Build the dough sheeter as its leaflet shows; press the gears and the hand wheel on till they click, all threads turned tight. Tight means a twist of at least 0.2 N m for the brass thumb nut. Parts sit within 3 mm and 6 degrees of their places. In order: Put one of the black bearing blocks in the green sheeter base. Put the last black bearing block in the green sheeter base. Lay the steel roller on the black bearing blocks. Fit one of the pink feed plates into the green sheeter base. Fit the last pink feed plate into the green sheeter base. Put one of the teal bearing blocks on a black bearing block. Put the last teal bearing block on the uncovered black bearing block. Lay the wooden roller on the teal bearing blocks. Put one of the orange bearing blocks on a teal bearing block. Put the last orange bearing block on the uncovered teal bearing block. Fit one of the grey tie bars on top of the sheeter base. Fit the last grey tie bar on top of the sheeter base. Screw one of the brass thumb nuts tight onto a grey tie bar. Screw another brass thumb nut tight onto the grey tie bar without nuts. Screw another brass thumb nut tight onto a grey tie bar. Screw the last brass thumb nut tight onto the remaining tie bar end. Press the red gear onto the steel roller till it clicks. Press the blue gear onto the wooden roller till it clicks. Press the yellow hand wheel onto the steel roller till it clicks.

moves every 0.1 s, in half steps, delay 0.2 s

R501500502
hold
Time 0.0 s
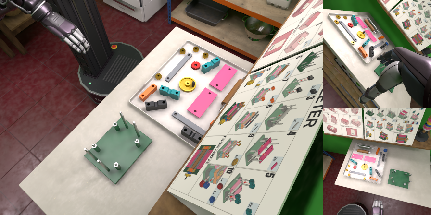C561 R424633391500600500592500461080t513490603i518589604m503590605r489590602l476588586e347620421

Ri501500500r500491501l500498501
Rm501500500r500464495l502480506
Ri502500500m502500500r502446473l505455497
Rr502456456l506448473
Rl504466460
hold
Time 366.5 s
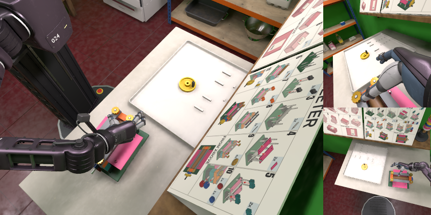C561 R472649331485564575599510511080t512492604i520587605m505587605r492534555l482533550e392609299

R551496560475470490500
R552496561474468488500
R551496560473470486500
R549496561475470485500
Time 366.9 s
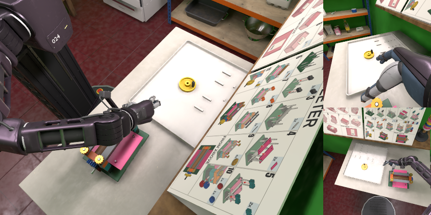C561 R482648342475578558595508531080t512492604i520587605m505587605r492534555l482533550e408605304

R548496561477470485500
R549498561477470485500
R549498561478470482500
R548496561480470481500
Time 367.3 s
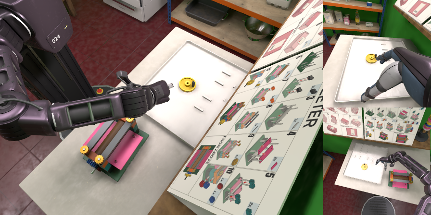C561 R492648353473589538587505549080t512492604i520587605m505587605r492534555l482533550e422602312

R548496561479468479500
R548498561481468478500
R547500560482470477500
R547502560482470477500
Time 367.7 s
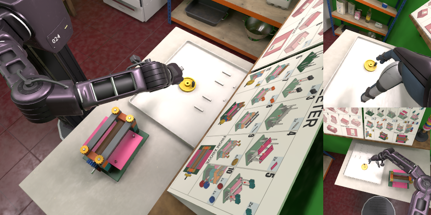C561 R502648364479596519575503566080t512492604i520587605m505587605r492534555l482533550e434601322

R547504560484470477500
R547512560484470477500
R546526558486470476500
R541552553488472475500
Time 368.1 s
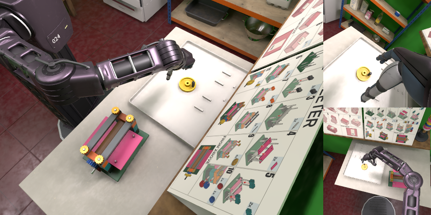C561 R513649375492600505559501580080t512492604i520587605m505587605r492534555l482533550e443602333

R536578547491476478500
R525600533495484485500
R513606518497492493500
R503594507498496496500
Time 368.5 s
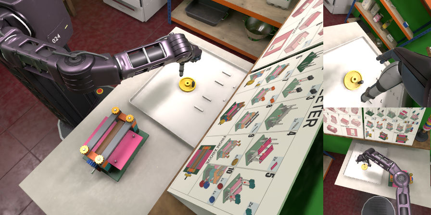C561 R522664386508600497543500590080t512492604i520587605m505587605r492534555l482533550e449612342

R500572504
R499540503
R498514501499500498500
hold
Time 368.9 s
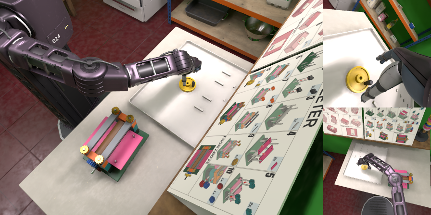C561 R523679386509600496541500591080t512492604i520587605m505587605r492534555l482533550e450621345

hold
R499498503
hold
hold
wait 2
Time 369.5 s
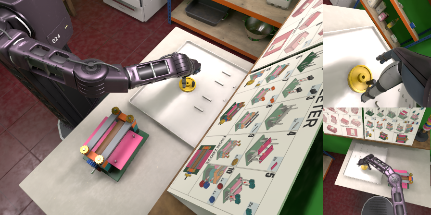C561 R522679386510599496541500591080t512492604i520587605m505587605r492534555l482533550e450621345

R496524502500498500500
R496550502498496501500
R497564504
R499556503
R497534504499500498500
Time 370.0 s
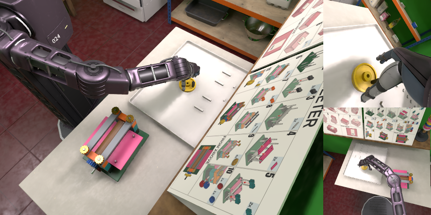C561 R522687386509599496539500592080t512492604i520587605m505587605r492534555l482533550e450626348

hold
R498500501
hold
hold
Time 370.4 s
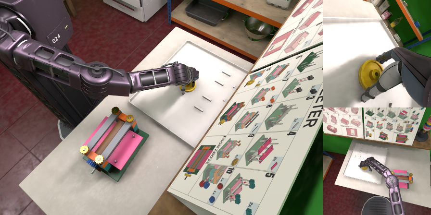C561 R522692386510599495539500592080t512492604i520587605m505587605r492534555l482533550e450629349

hold
Rt500506500i500496500m500495500
Ri500496500
Rt500506500i500497500m500495500
Rt500505500i500501499m500495500
Rt500501500i500506498m500495500
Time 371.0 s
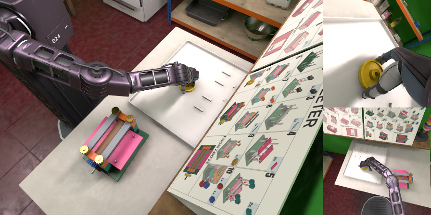C561 R522692386510599495539500592071t512497604i520581607m505582605r492534555l482533550e450629349

Rm500495500
Rt500508501i500503499m500497500
Rt501524500i500495501m500491500r500500498l500500499
Rt502538496i499487502m500484498l500500498
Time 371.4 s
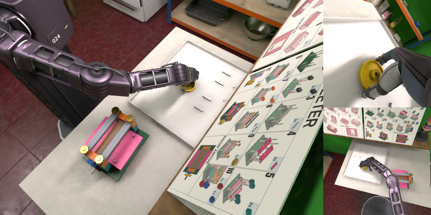C561 R522692386510599495539500592069t513499604i519582607m505579605r492534555l482533550e450629349

Rt502541493i499485502m500480497r500500497l501500498
R499496503i499484502m500479497l501500498
R499476503r500500498l501501498
R497452499r500500498l500500498
